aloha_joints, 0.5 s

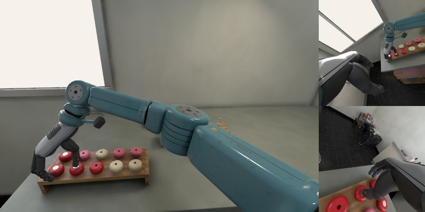R joints 104 8 -76 50 110 -79 -56, 614 3 83, 2 -2 -100, -11 99 -2, 47, tips 14 15 123, 24 77 125, 7 77 125. L joints 153 35 -82 111 104 -100 78, 420 115 328, 0 0 -100, -100 0 0, 66, tips 15 -7 124, 21 -87 126, 4 -87 125. Torso joints 173. Base. Head -34 24. Camera 203 -51 419, 76 -50 -41, -55 -83 0
[2.669, 0.616, -1.430, 1.943, 1.813, -1.745, 1.360, 0.68, 0.015, -0.007, 0.124, 0.021, -0.087, 0.126, 0.004, -0.087, 0.125, 1.823, 0.138, -1.327, 0.868, 1.912, -1.380, -0.975, 0.49, 0.014, 0.015, 0.123, 0.024, 0.077, 0.125, 0.007, 0.077, 0.125, 0.173, 0.000, 0.000, 0.000, -0.587, 0.426]

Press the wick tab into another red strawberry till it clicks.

[2.675, 0.614, -1.427, 1.937, 1.817, -1.750, 1.357, 0.68, 0.014, -0.006, 0.124, 0.021, -0.087, 0.126, 0.004, -0.088, 0.125, 1.826, 0.147, -1.305, 0.870, 1.918, -1.397, -0.972, 0.45, 0.017, 0.019, 0.126, 0.024, 0.077, 0.125, 0.006, 0.076, 0.125, 0.171, 0.000, 0.000, 0.000, -0.586, 0.426]
